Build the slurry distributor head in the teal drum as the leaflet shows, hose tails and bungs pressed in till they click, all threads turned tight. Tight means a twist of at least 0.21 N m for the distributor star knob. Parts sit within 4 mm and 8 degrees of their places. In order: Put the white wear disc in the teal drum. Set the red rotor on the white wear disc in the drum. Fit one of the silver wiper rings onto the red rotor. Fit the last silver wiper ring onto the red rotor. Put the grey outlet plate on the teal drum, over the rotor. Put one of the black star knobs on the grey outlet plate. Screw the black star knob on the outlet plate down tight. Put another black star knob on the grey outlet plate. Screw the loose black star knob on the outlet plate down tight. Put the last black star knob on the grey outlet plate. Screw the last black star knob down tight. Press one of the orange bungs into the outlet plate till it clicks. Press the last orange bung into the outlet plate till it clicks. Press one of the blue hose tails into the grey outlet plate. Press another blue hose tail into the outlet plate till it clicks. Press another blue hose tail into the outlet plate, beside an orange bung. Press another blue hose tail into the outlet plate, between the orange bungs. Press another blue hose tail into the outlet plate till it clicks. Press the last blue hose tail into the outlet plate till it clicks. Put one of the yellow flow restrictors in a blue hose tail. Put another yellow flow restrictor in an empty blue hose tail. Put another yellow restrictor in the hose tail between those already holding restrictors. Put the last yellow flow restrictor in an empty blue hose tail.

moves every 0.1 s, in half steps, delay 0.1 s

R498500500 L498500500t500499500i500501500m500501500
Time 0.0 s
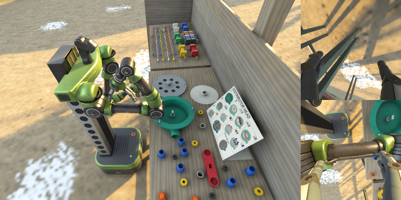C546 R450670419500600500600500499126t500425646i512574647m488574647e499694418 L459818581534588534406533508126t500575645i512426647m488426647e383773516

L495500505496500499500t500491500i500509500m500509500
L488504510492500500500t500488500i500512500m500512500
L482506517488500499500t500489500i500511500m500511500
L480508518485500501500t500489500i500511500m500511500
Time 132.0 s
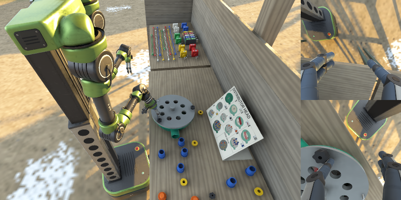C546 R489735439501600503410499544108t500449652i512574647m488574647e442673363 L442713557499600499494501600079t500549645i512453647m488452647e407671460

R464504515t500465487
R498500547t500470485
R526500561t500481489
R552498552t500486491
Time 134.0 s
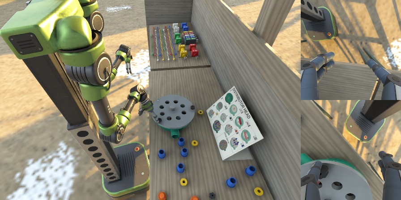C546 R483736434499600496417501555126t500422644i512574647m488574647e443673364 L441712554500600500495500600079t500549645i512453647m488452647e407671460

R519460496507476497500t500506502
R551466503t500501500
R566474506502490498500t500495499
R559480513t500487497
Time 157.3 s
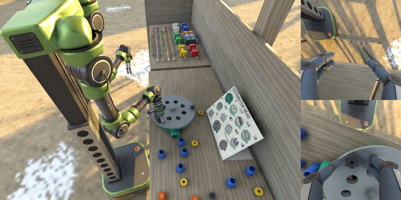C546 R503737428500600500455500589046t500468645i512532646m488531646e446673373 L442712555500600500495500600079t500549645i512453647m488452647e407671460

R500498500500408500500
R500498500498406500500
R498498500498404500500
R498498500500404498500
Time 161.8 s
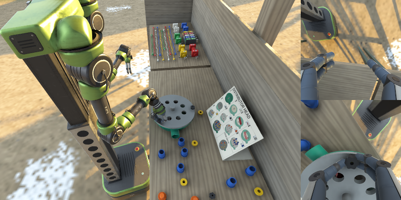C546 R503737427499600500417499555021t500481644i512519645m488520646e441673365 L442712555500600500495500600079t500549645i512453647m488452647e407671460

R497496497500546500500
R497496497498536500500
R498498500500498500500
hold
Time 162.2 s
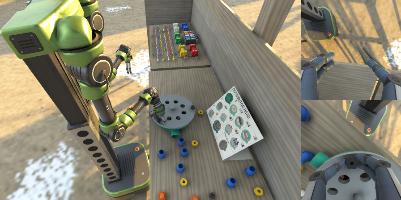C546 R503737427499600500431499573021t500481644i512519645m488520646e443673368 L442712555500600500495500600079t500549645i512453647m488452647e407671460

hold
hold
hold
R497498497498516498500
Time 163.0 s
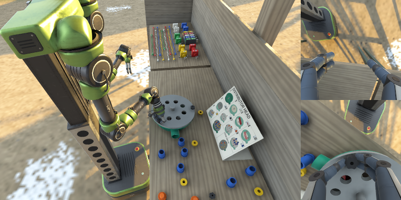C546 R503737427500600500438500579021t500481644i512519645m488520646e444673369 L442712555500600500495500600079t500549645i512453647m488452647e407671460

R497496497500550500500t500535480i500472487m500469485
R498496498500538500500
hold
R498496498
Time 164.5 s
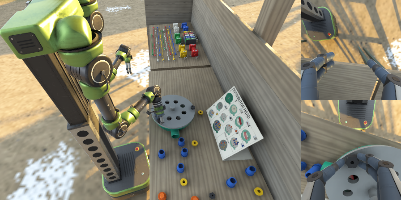C546 R503735427500600500461500592034t500475644i512525646m488526646e446673373 L441712555500600500495500600079t500549645i512453647m488452647e407671460

R548454412498492500500i500512500
R568470376498488502500t500495500
R580482358498486500500
R584492348498486500500
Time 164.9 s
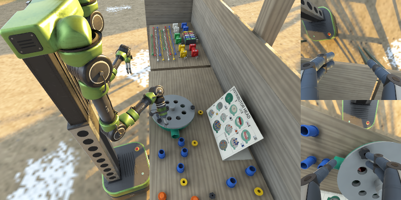C546 R511728414500600501457499590070t500456645i512544646m488544647e442673368 L441712555500600500495500600079t500549645i512453647m488452647e407671460

R586496347497486497500t500499500
R585498344497486497500
R587500345497486497500
R587504345497484497500
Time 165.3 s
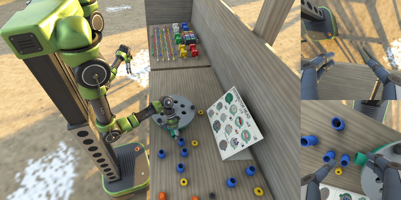C546 R523727392499600501451499587071t500455645i512544646m488544647e439673368 L441712554500600500495500600079t500549645i512453647m488452647e407671460

R587510345498484498500
R586518347498484498500
R586524347498486498500
R586530349497486497500
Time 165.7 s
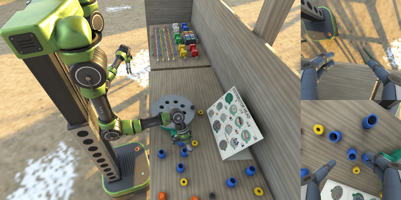C546 R538729368499600501444499583072t500455645i512544646m488544647e443673371 L441712555500600500495500600079t500549645i512453647m488452647e407671460

R586536349497486497500
R584538348496486499500
R584538348498486500500
R584540350498486498500
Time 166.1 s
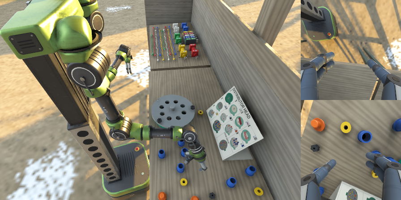C546 R553735342499600500437500577072t500455645i512544646m488544647e460672368 L442712554500600500495500600079t500549645i512453647m488452647e407671460

R583542354498486498500
R573546369498486498500
R561550388498488498500
R540554427
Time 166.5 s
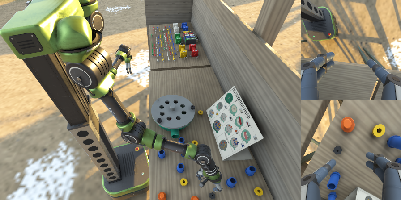C546 R567742319500600500431500572072t500455645i512544646m488544647e477667359 L442712554500600500495500600079t500549645i512453647m488452647e407671460

R523550460498494498500
R507536485
hold
hold
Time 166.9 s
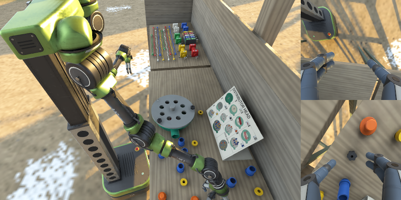C546 R571750312500600500428500570072t500455645i512544646m488544647e483664355 L442712554500600500495500600079t500549645i512453647m488452647e407671460

R498500502500500500500
hold
hold
R503514505500498500500t500509500i500491500m500492500
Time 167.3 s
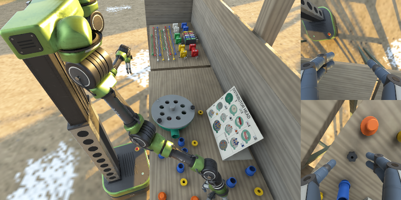C546 R571751312500600500428500570072t500455645i512544646m488544647e483664355 L441712554500600500495500600079t500549645i512453647m488452647e407671460

R505532507t500512500i500488500m500488500
R505546507502498500500t500512500i500488500m500488500
R503552507502498500500t500512500i500488500m500488500
R501544504t500512500i500488500m500488500
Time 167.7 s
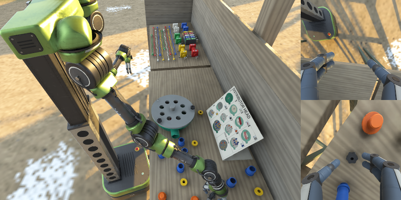C546 R572756313500600500428500569050t500466645i512533646m488533647e486662354 L441712554500600500495500600079t500549645i512453647m488452647e407671460

R499532504t500512500i500488500m500488500
R498516502t500512500i500488500m500488500
Rt500505498i500497499m500496499
Rt500517493i500488496m500487496
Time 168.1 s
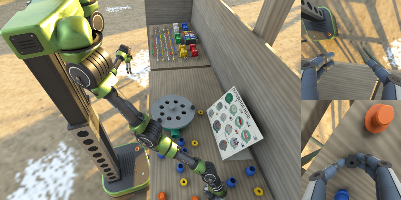C546 R572761313500600500427500569025t500479646i512521647m488521647e491659352 L442712554500600500495500600079t500549645i512453647m488452647e407671460

Rt500530483i500477490m500476489
Rt500537478i500470486m500469485
Rt500534480
Ri500469486m500468485
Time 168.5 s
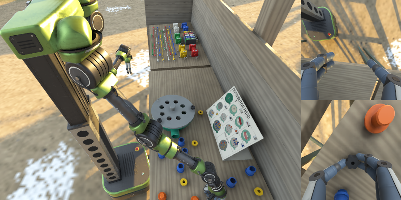C546 R572761313500600500427500569021t500483643i512521646m488521646e492659352 L442712554500600500495500600079t500549645i512453647m488452647e407671460

hold
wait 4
R498474502
R495450505
R481422529500498500500
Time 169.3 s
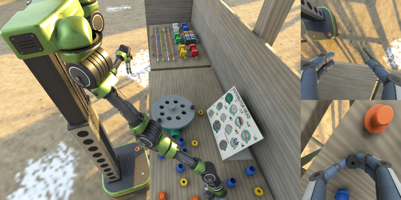C546 R572759313500600500427500569021t500483643i512520646m488521646e489661353 L442712554500600500495500600079t500549645i512453647m488452647e407671460

R461410559500496500500
R438418595500494500500
R423434620502492502500
R415452637502492502500t500532482i500469485m500468484
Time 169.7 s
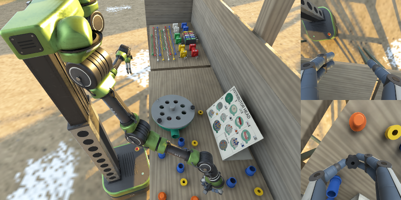C546 R566747323500600500426500567021t500483643i512520646m488521646e477667360 L441712554500600500495500600079t500549645i512453647m488452647e407671460

R412462643502494502500
R411468645502494502500
R409470644502494502500
R409470644503494503500
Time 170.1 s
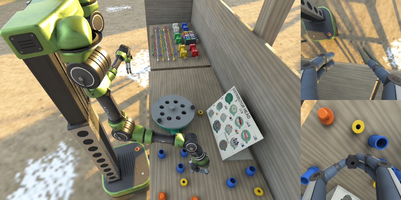C546 R551740348499600500423499564021t500483643i512520646m488521646e453673370 L441712554500600500495500600079t500549645i512453647m488452647e407671460

R409470646503494503500
R411470646503492503500
R411470646
R413472647502492500500
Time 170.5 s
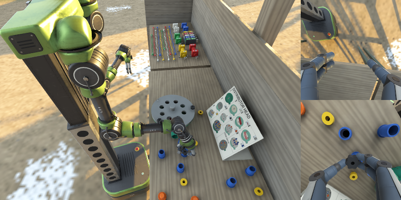C546 R538736369498600501421498561021t500483643i512520646m488521646e441673371 L441712554500600500495500600079t500549645i512453647m488452647e407671460

R417476648502494500500
R424480651502494500500
R434482655502494502500
R444486662502492502500
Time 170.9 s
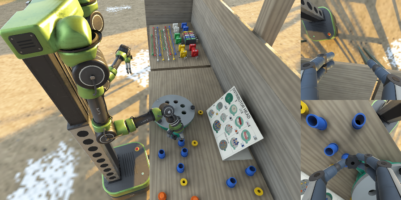C546 R525732392498600501419498558021t500483643i512520646m488521646e434672366 L441712554500600500495500600079t500549645i512453647m488452647e407671460

R452490666
R457494669504492501500
R459494669t500532483
R459494669502492500500
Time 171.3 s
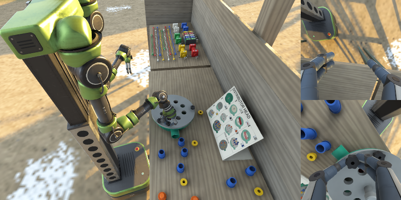C546 R517730422498600501416497554021t500483643i512520646m488521646e443673369 L441712554500600500495500600079t500549645i512453647m488452647e407671460

R459494669
R459494669502492502500
R461494670
R462494668502494500500
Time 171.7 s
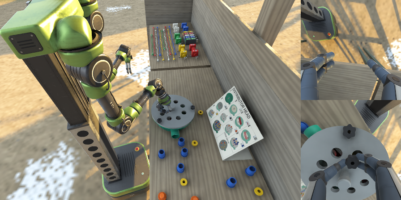C546 R511729446497600501414497552021t500482643i512520646m488521646e451673379 L441712555500600500495500600079t500549645i512453647m488452647e407671460

R462494664502494500500
R464494650502494500500
R468498630502494500500
R475506597
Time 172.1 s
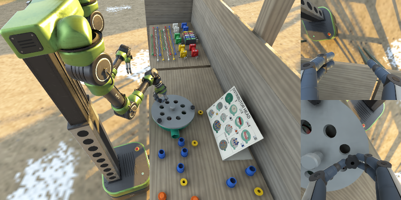C546 R506729472497600501413497549021t500482643i512520646m488521646e457668398 L441712555500600500495500600079t500549645i512453647m488452647e407671460

R482514564
R489514532502498500500
R495508513
hold
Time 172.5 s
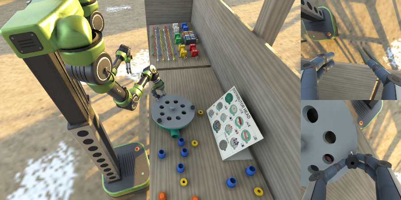C546 R503731482497600501412497547021t500482643i512520646m488521646e459664409 L441712555500600500495500600079t500549645i512453647m488452647e407671460

hold
hold
Rt500531484i500469484m500468484
hold
hold
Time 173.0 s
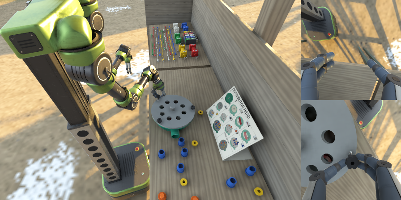C546 R503731483497600502412497547021t500482643i512520646m488520646e460664410 L441712555500600500495500600079t500549645i512453647m488452647e407671460

R499498496
hold
hold
hold
